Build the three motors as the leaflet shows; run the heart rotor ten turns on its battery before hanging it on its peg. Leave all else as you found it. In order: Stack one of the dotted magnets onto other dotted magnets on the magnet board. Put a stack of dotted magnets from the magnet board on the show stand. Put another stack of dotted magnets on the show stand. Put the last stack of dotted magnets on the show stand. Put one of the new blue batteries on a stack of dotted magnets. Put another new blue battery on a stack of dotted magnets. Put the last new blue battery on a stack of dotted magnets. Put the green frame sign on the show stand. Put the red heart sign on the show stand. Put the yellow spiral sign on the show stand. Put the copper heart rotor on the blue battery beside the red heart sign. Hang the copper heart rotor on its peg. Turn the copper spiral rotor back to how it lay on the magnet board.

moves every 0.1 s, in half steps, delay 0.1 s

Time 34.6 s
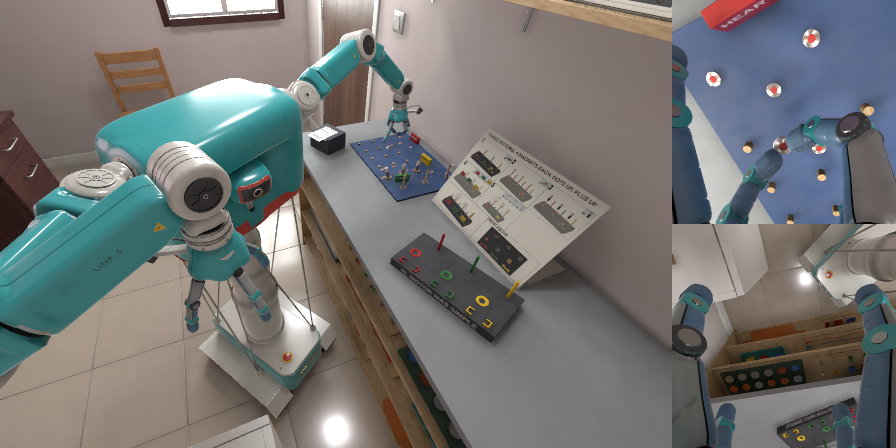C545 R462608318499600500557500582126t500427623i572500623m500572623r428500623e408580278 L572672569507600507572500430010t500512611i586500616m500489611r413500616e521576532

L527502512503466490500
L520512510502474493500
L513520508502482495500
L506526504
L501520504501494497500
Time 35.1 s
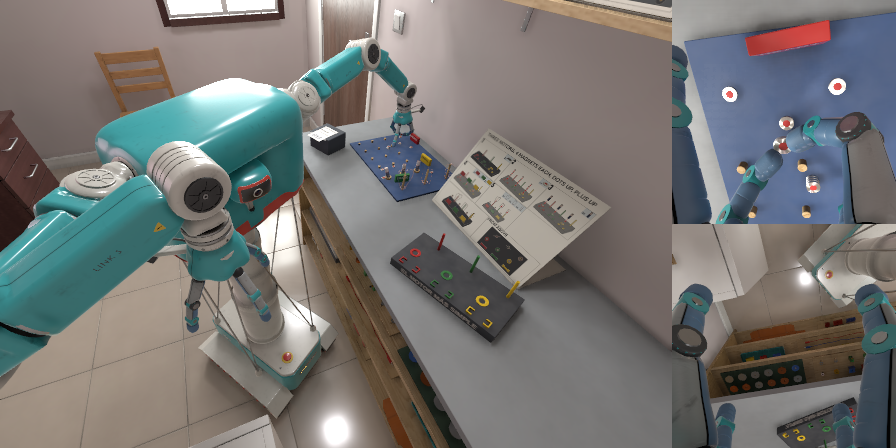C545 R462608318499600500557500582126t500427623i572500623m500572623r428500623e408580278 L578675572511599511587496450010t500512611i586500616m500489611r413500616e525581530

L501496510502488495500t500497498m500502499
L503472520503482490500
L503462527504474488500
L506464528505470485500
L507472532505468485500
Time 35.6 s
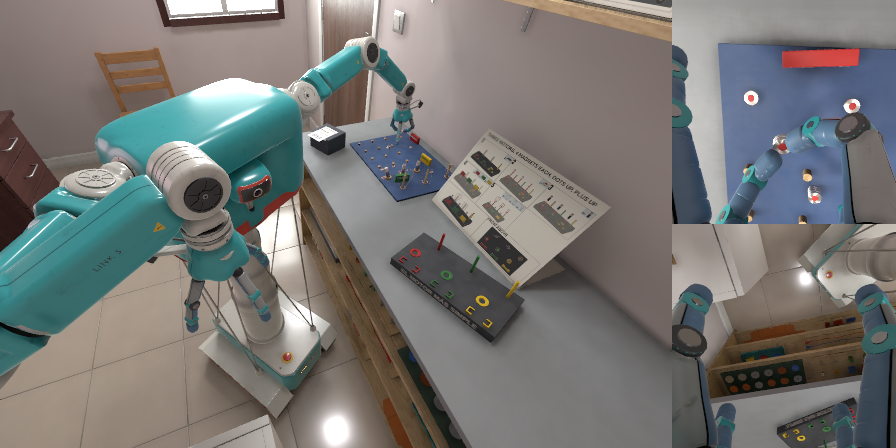C545 R462608318499600500557500582126t500427623i572500623m500572623r428500623e408580278 L579672577516597517593491465010t500511611i586500616m500488611r413500616e524581530

L505482532505468485500
L503490533505468483500
L504500528503470484500
L504514522502478487500
L502524516503486490500
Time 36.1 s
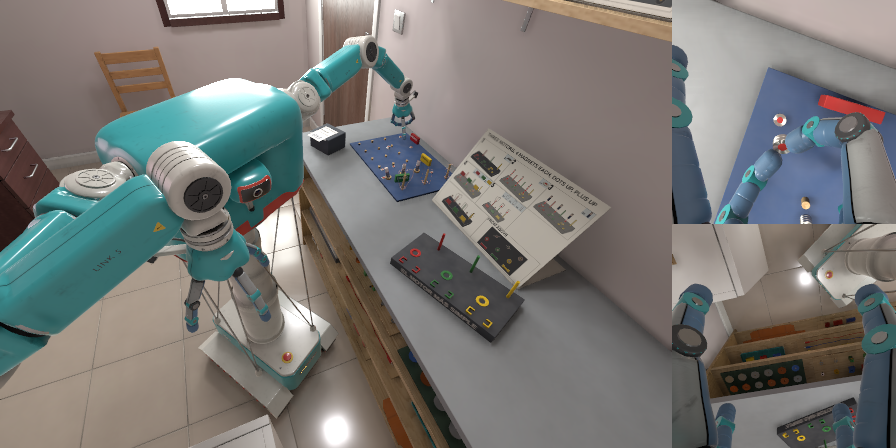C545 R462608318499600500557500582126t500427623i572500623m500572623r428500623e408580278 L581669585523594526597478493010t500511611i586500616m500488612r413500616e523580531

L501528508
L501522497500498500500
L506506481495500504500
L513488464491500505500
L522476441486500509500
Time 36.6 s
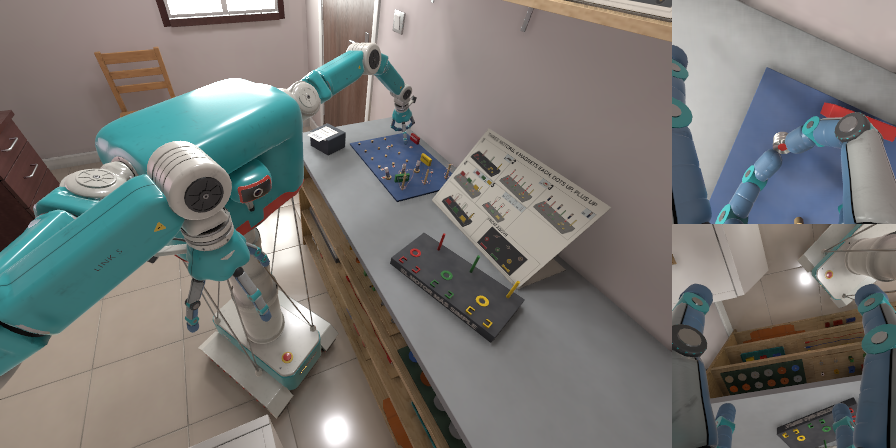C545 R462608318499600500557500582126t500427623i572500623m500572623r428500623e408580278 L582674584523594526597477498010t500511611i586500616m500488612r413500616e525584530

L528472429483500512500
L529472426483502512500
L524478434485502512500e516494486
L516496454488500508500t500499499m500504497e520504484
L512512473493500505500
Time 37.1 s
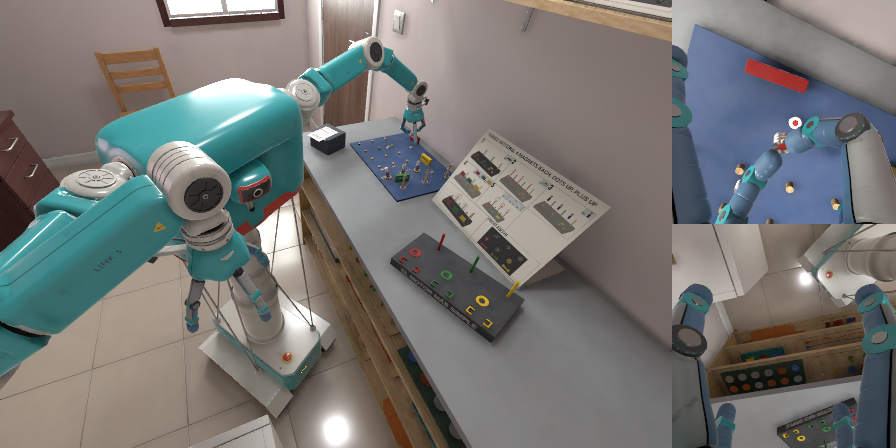C545 R462608318499600500557500582126t500427623i572500623m500572623r428500623e408580278 L589669565514598512599486500010t500511611i586500616m500488612r413500616e527581528

L502522493
L497520492498500501500
L495502479
L490486455498500501500
L484472429497498503500
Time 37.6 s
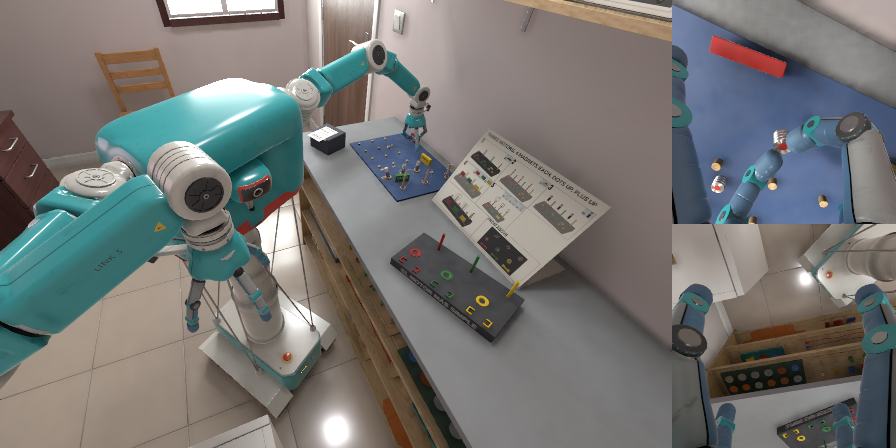C545 R462608318499600500557500582126t500427623i572500623m500572623r428500623e408580278 L589673560511599510599488500010t500512611i586500616m500489611r413500616e529582526

L479466410495498504500
L475462400495498504500
L475462399496498506500
L477462398496498506500
L478464395495496504500
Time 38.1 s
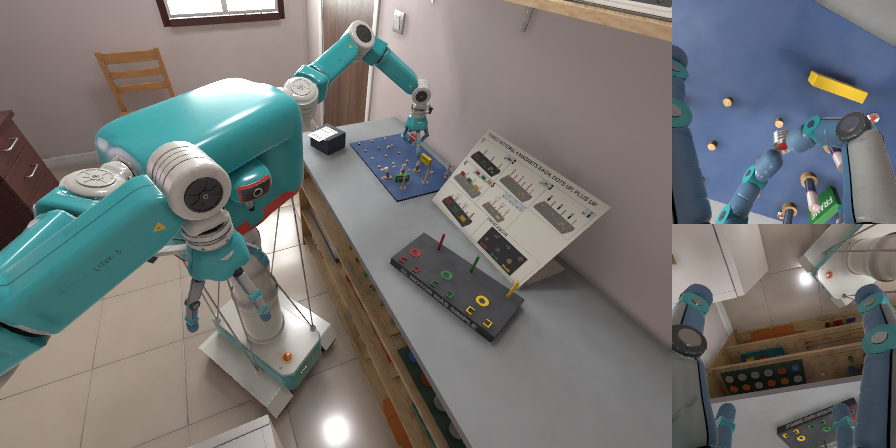C545 R462608318499600500557500582126t500427623i572500623m500572623r428500623e408580278 L582663531507600506600493502010t500512611i586500616m500489611r413500616e518572532

L476464396495496504500
L475464394496498506500m500503499
L476464396496498506500
L478468395496498506500
L477476392496498506500
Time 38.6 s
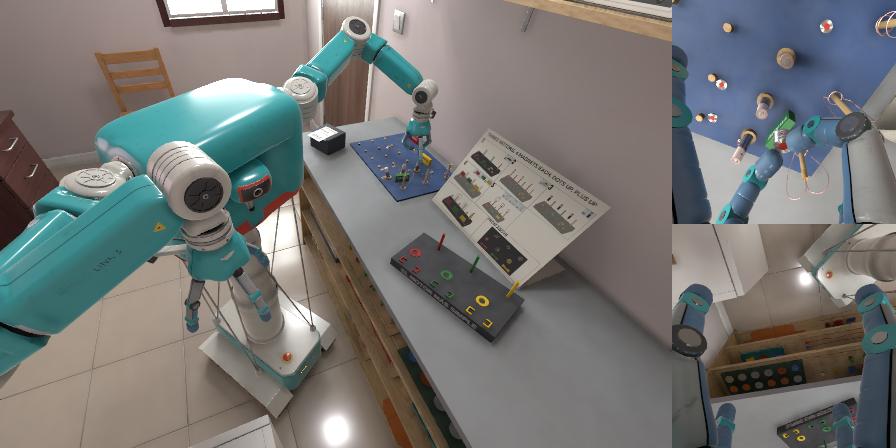C545 R462608318499600500557500582126t500427623i572500623m500572623r428500623e408580278 L577654505504600503600496505010t500512611i586500616m500489611r413500616e516570532

L478484389497498503500
L480492390497498503500
L482498390497498503500
L484506389497498503500
L484514389e561514445
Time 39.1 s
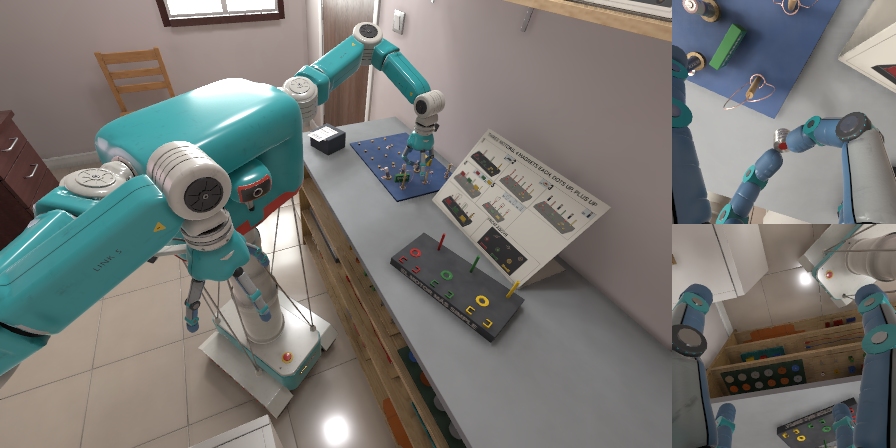C545 R462608318499600500557500582126t500427623i572500623m500572623r428500623e408580278 L572652474501600501600499506010t500512611i586500616m500489611r413500616e526572526

L485520391498498501500e562514436
L487524392e560516430
L485530393498498501500
L488532394500498500500
L488532394500498500500
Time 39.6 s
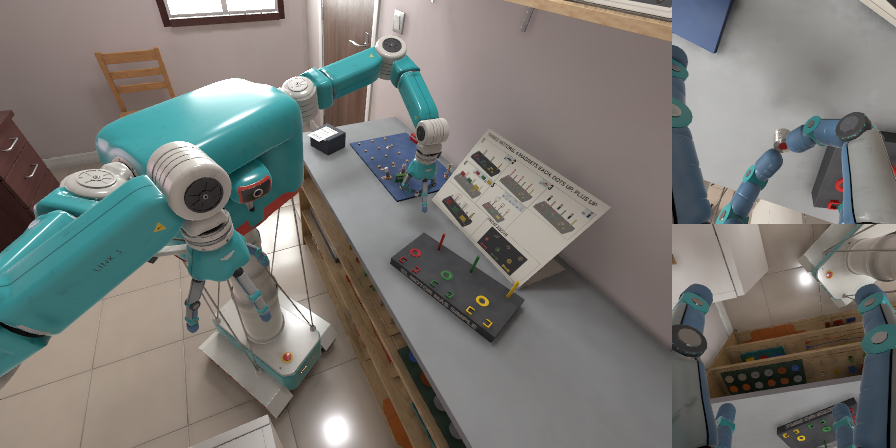C545 R462608318499600500557500582126t500427623i572500623m500572623r428500623e408580278 L568659444500600500600500508010t500512611i586500616m500489611r413500616e543577508

L486532395
L486530395499498498500
L487530396499496498500
L489528402
L488524413e511522416
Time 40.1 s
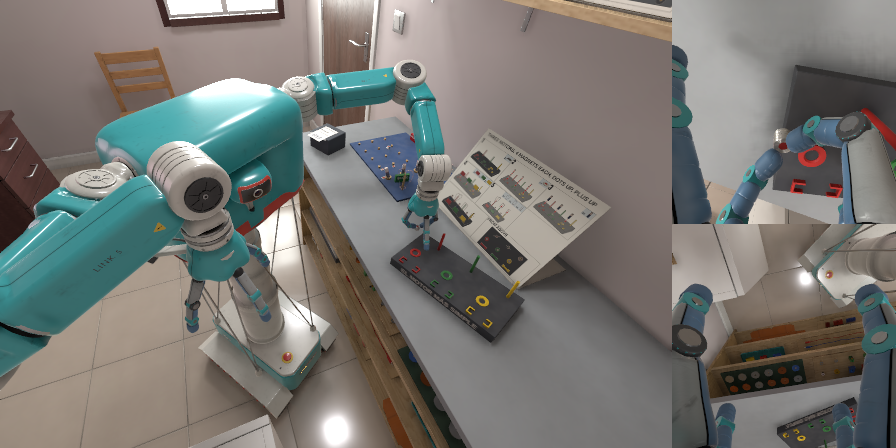C545 R462608318499600500557500582126t500427623i572500623m500572623r428500623e408580278 L566669415500600500599500511010t500512611i586500616m500489611r413500616e554586482

L492516435
L495508462498498501500
L497504484
hold
hold
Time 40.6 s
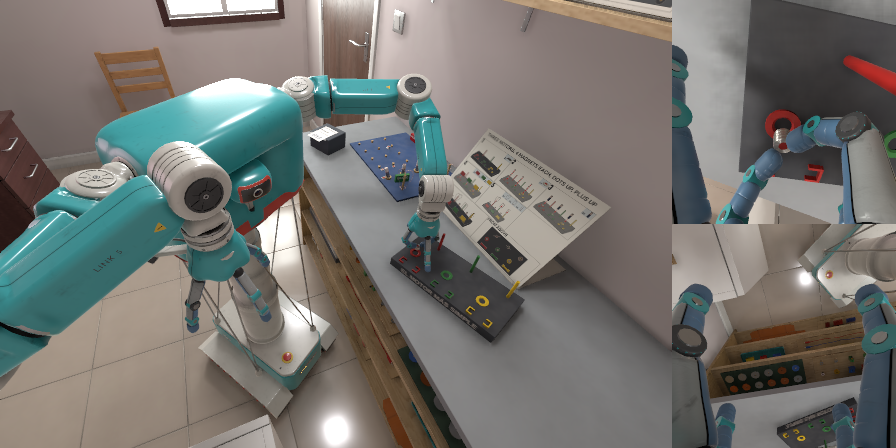C545 R462608318499600500557500582126t500427623i572500623m500572623r428500623e408580278 L564673402499600500599501512010t500512611i586500616m500489611r413500616e556590467

hold
hold
hold
L499496504
hold
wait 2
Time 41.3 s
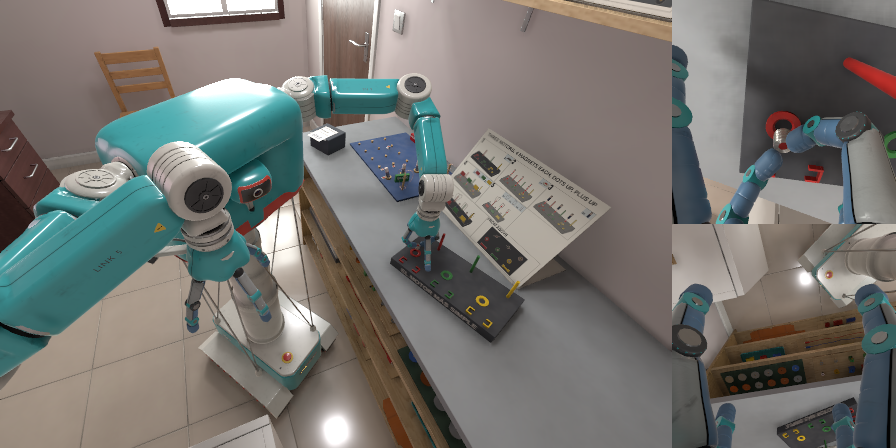C545 R462608318499600500557500582126t500427623i572500623m500572623r428500623e408580278 L565672403500600500599501512010t500512611i586500616m500489611r413500616e556590468

L497506497
L496514495
L497516497
L497512499
L496510499
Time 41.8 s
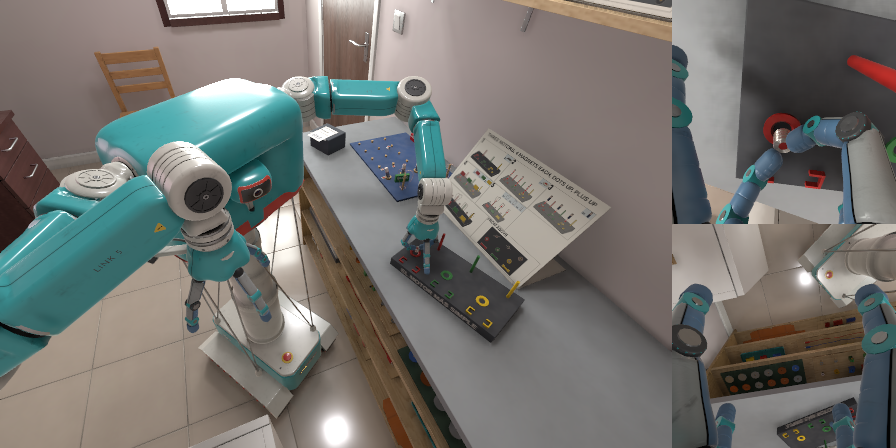C545 R462608318499600500557500582126t500427623i572500623m500572623r428500623e408580278 L564675402500600500599501512010t500512611i586500616m500489611r413500616e556592467

L498508501
hold
hold
L498498501
hold
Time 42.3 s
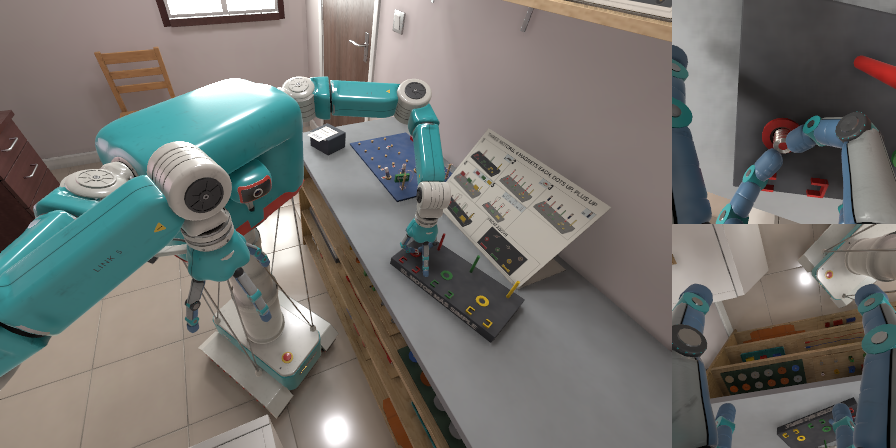C545 R462608318499600500557500582126t500427623i572500623m500572623r428500623e408580278 L564677402499600500599501512010t500512611i586500616m500489611r413500616e556593466

Lt500498499m500504497
hold
hold
L497498499
hold
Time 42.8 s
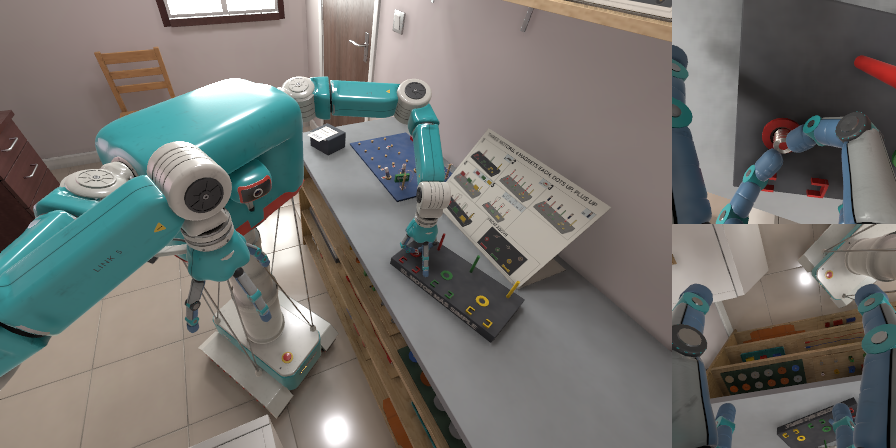C545 R462608318499600500557500582126t500427623i572500623m500572623r428500623e408580278 L564677402500600500599500512010t500512611i586500616m500489611r413500616e556593466

hold
hold
Lt500498499m500502498r497500498
Lt500499500m500501500r499500500
Lt500501500m500499500
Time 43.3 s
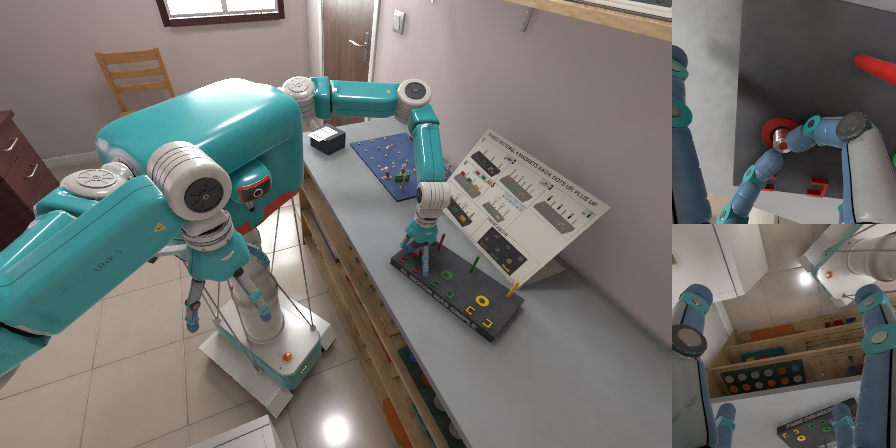C545 R462608318499600500557500582126t500427623i572500623m500572623r428500623e408580278 L564677401500600500599500512010t500512611i586500616m500489611r413500616e556593466

Lt500503500m500497500
Lt500504500m500496500r501500501
Lt500505500i502500499m500494500r498500499
Li506500496r495500496
Li508500495r494500495
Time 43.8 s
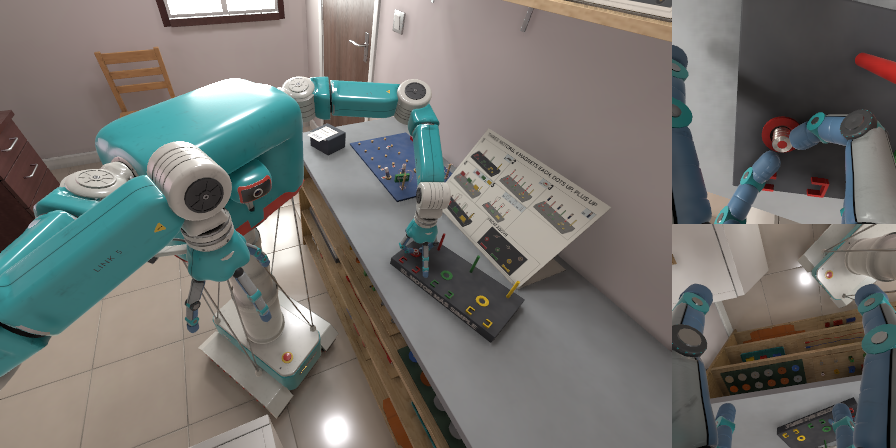C545 R462608318499600500557500582126t500427623i572500623m500572623r428500623e408580278 L564678401499600500599501511017t500516611i586500616m500486611r413500616e556593466

Li507500495r493500495
Li505500496
Lr494500495
hold
Li501500499
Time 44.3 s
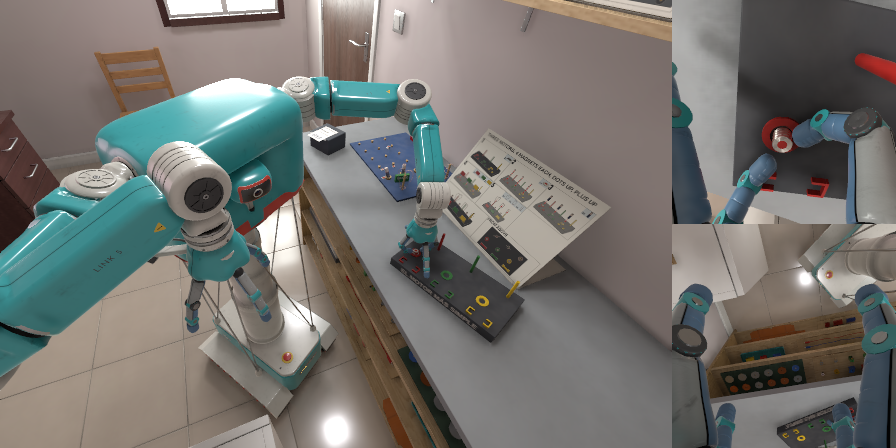C545 R462608318499600500557500582126t500427623i572500623m500572623r428500623e408580278 L564678401500600500599501512022t500518611i595500610m500483611r406500611e556593466

hold
hold
L499480504i501500499
L500462511502502499500t500501500m500498500
L498460537502506499500
L499464564500508500500
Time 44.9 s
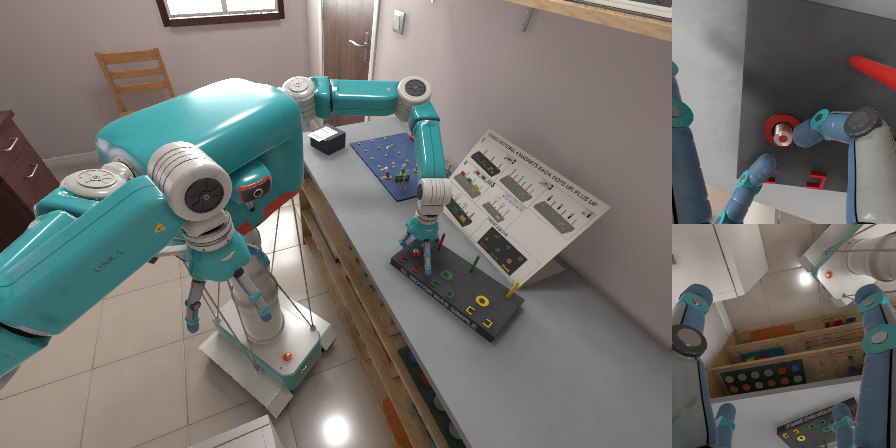C545 R462608318499600500557500582126t500427623i572500623m500572623r428500623e408580278 L564674402500600500599500511022t500518611i595500610m500482611r404500609e556591467

L501468587498510501500
L500468597500514500500
L501470604500514500500
L502470603500514500500
L502468603500514500500
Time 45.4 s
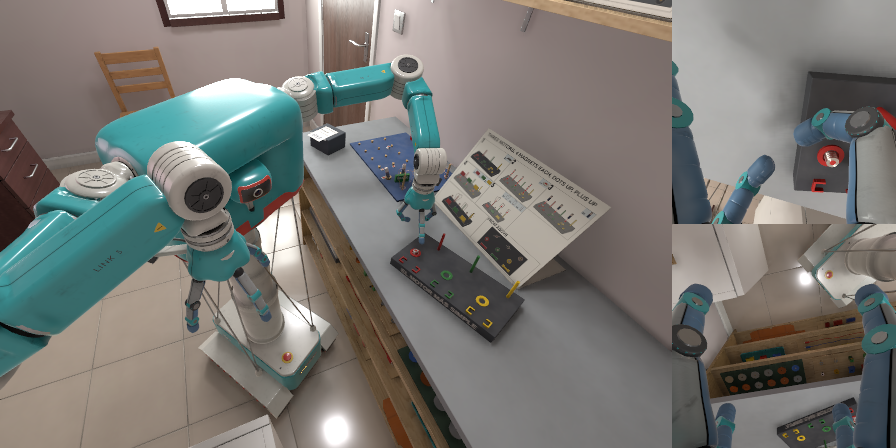C545 R462608318499600500557500582126t500427623i572500623m500572623r428500623e408580278 L564666425500600500600500500025t500519611i595500610m500481611r404500609e552583490

L501468604500514500500
L501470604503514501500
L502472601503514501500
L502474603500514500500
L501478606500512500500
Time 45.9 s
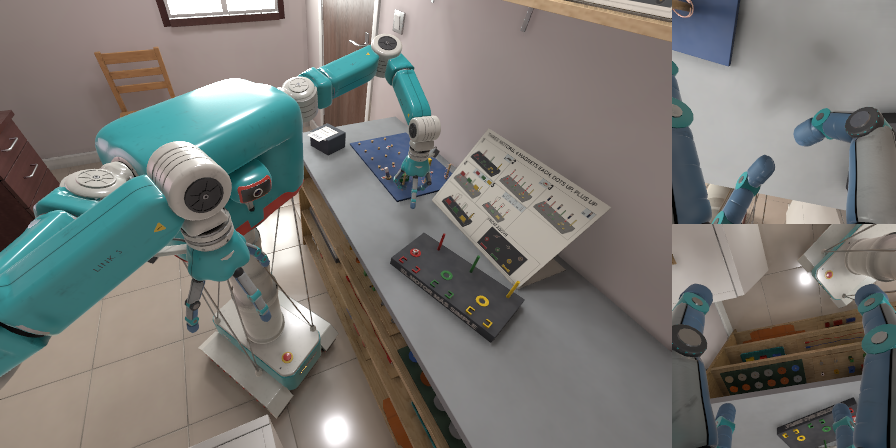C545 R462608318499600500557500582126t500427623i572500623m500572623r428500623e408580278 L564658454500600500599500487025t500519611i595500610m500481611r404500609e538576514

L499482606500512500500
L499488606500514500500
L502496608502514499500
L500502608502514499500
L499508606500514500500e447494529
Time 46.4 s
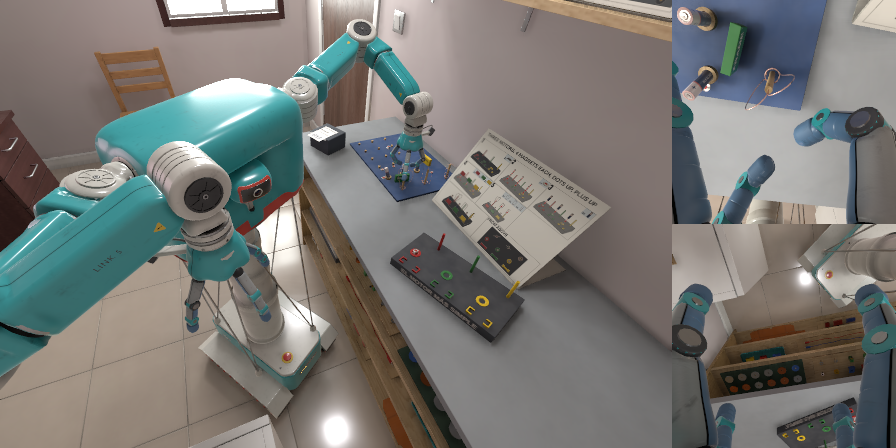C545 R462608318499600500557500582126t500427623i572500623m500572623r428500623e408580278 L564654483500600500597500474025t500519611i595500610m500481611r404500609e520571530

L499514606501514502500
L498518603500516500500
L497524605502514499500
L498526603502514499500
L498526603500514500500
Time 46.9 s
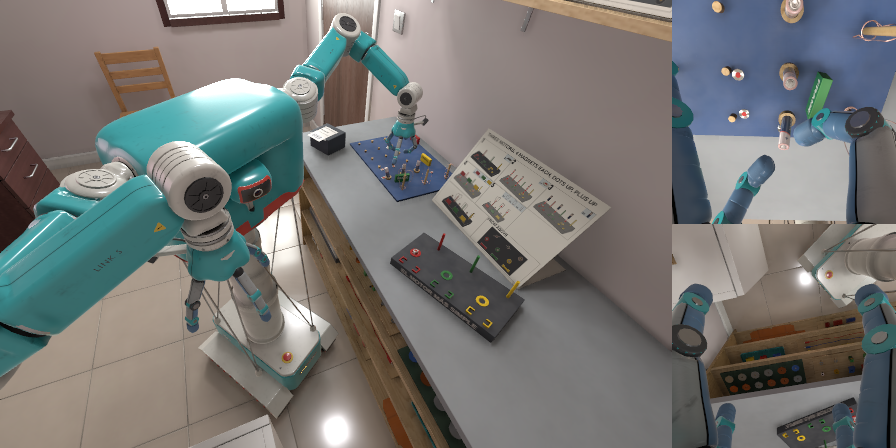C545 R462608318499600500557500582126t500427623i572500623m500572623r428500623e408580278 L564659512500600500592500462025t500519611i595500610m500481611r404500609e508569536

L498526603500514500500e492508507
L498526603502514499500
L499526600502514499500
L497528601500514500500
L497526594500514500500
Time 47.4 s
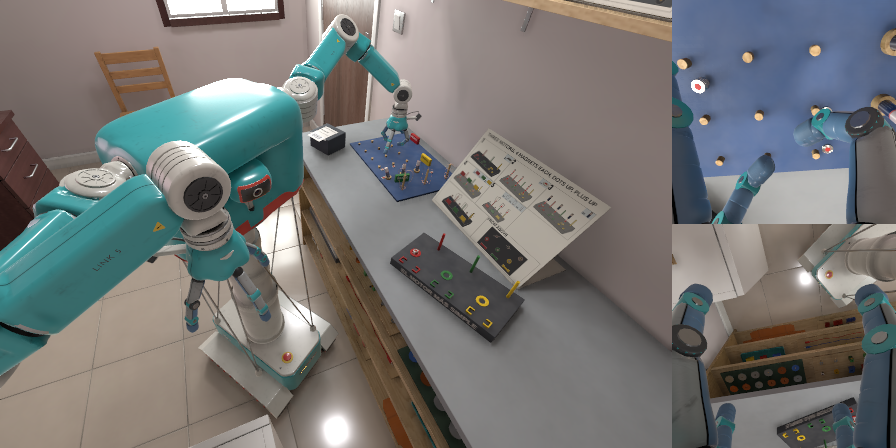C545 R462608318500600500557500582126t500427623i572500623m500572623r428500623e408580278 L563667540500600500587500450025t500519611i595500610m500481611r404500609e507570537

L498522584502512499500e538512487
L499514564502510499500e534506484
L499508540e526508489
L500504519
L498500507500502500500
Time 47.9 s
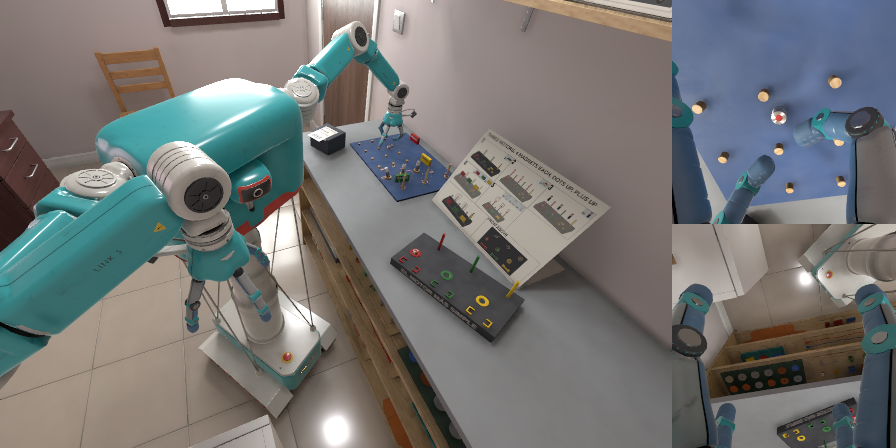C545 R462608318499600500557500582126t500427623i572500623m500572623r428500623e408580278 L563673559500600500582500442025t500519611i595500610m500481611r404500609e515573534

L498498501
hold
hold
hold
L497514499
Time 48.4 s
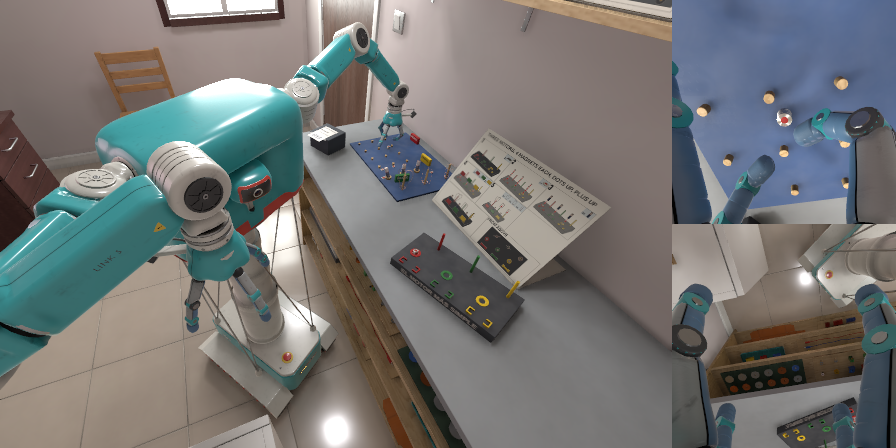C545 R462608318499600500557500582126t500427623i572500623m500572623r428500623e408580278 L563673560500600500581500442025t500519611i595500610m500481611r404500609e515573534

L497530499
L500536500
L498532501
L496526501
L498522501
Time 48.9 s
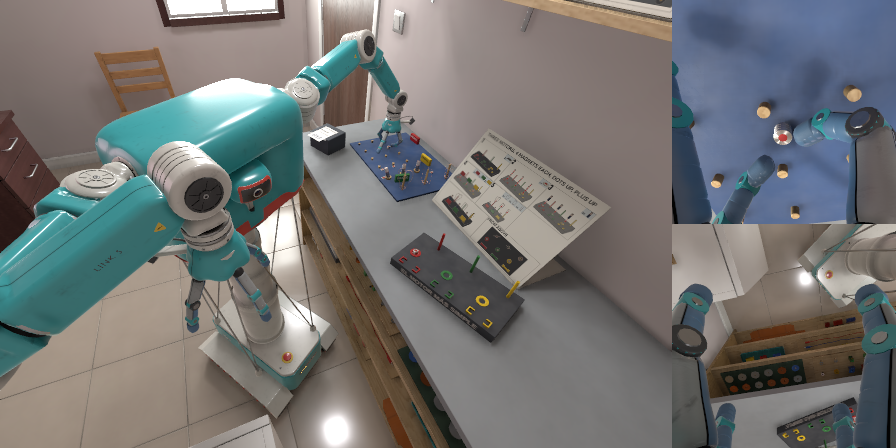C545 R462608318499600500557500582126t500427623i572500623m500572623r428500623e408580278 L563682560500600500581500442025t500519611i595500610m500481611r404500609e521577531

L498512501
L498502501
hold
L500498500t500496500m500504500
Lt500495500m500505500
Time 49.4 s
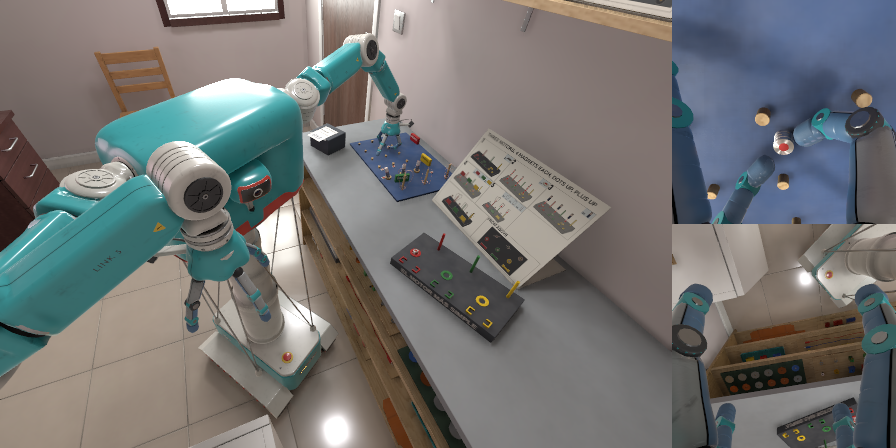C545 R462608318499600500557500582126t500427623i572500623m500572623r428500623e408580278 L563684560500600500581500442024t500518611i595500610m500481611r404500609e523578530

Lt500495500
Lt500496500m500505500
Lt500496500m500505500
Lt500496500m500505500
Lm500503500
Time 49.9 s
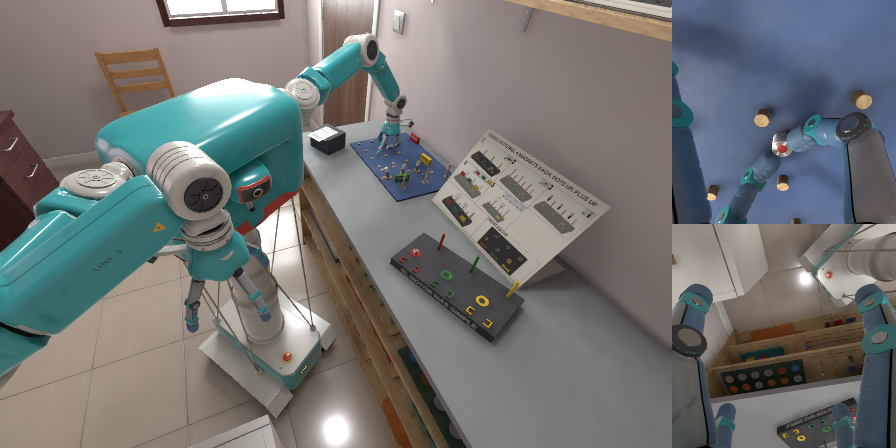C545 R462608318499600500557500582126t500427623i572500623m500572623r428500623e408580278 L563684560500600500581500442011t500512611i595500610m500487612r404500609e523578530

Lt500499498i501500499m500503497
Lt500498497i498500502m500505496r503500503
Lt500497497i496500503m500506496r505500504
Lt500497499i496500503m500505498r506500505
Li496500503
Li495500503r505500504
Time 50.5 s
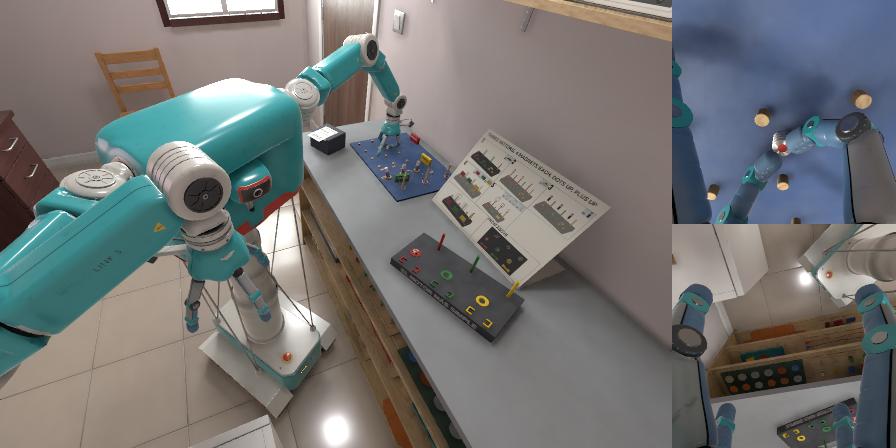C545 R462608318499600500557500582126t500427623i572500623m500572623r428500623e408580278 L563684560500600500581500442010t500511611i591500613m500488611r409500613e523578530

L498498501i495500504
L499488498r502500501
L499478496i497500502r499500499
L499466492i501500499
L500456483i503500498r501500501
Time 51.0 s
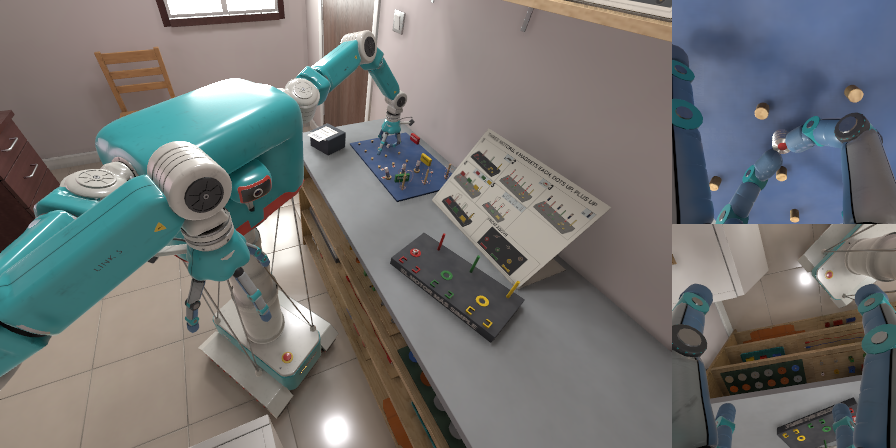C545 R462608318499600500557500582126t500427623i572500623m500572623r428500623e408580278 L562681559500600500581500442010t500511611i585500617m500489611r412500615e521577531

L501440468498498501500i501500499m500504497e459466515
L505422454r502500501
L505412443i501500499r498500498
L507414430i499500500m500504498
L509430416r501500500
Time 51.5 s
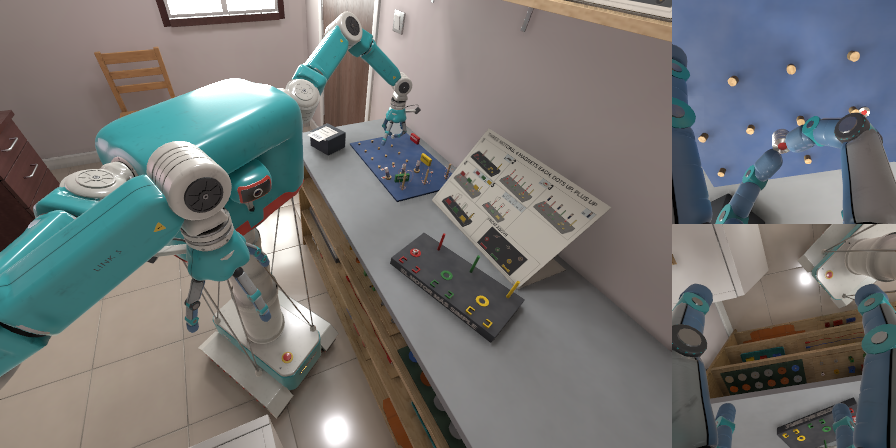C545 R462608318499600500557500582126t500427623i572500623m500572623r428500623e408580278 L564662548500600500582500442010t500511611i587500616m500489611r412500615e509567535

L511450405
L510472397
L509486393
L510494390
L512498390
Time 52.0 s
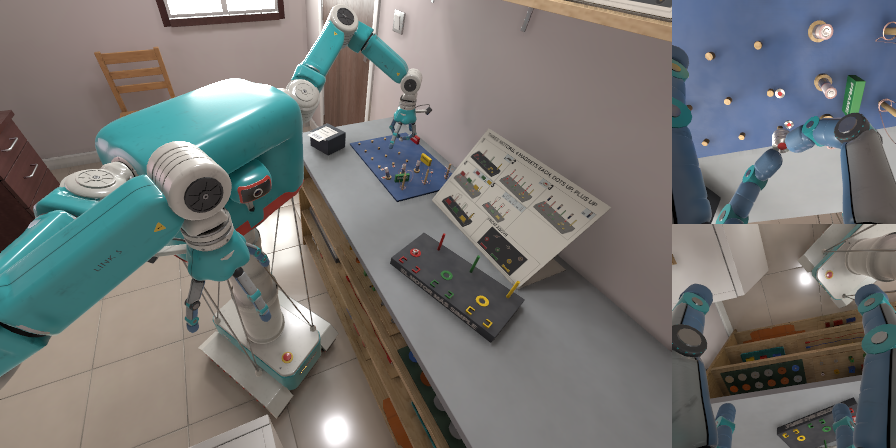C545 R462608318499600500557500582126t500427623i572500623m500572623r428500623e408580278 L567652520500600501581500442009t500511611i586500616m500488612r414500616e506563534

L512498390
L510498390497500499500
L509498389
L510498390
L510498390
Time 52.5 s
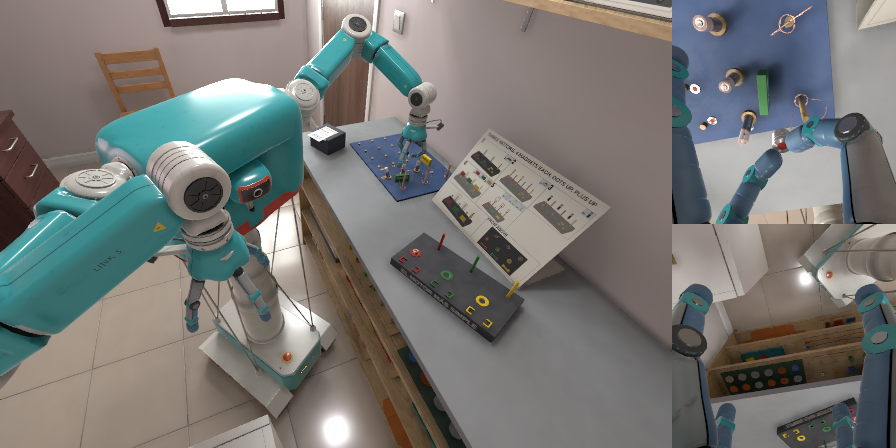C545 R462608318500600500557500582126t500427623i572500623m500572623r428500623e408580278 L570652490500600500581500442009t500511611i586500616m500488612r414500616e517568531

L509498389
L510496390
L510496390
L510498390e564530435
L508498389e561528427
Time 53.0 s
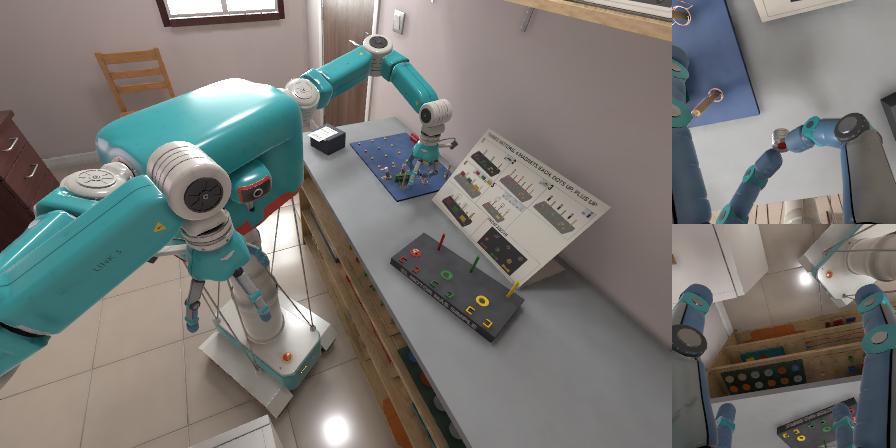C545 R462608318499600500557500582126t500427623i572500623m500572623r428500623e408580278 L574652459500600500581500442009t500511611i586500616m500488612r414500616e535579520

L510496390500500500500
L509498393
L508498391
L508498391
L509498393
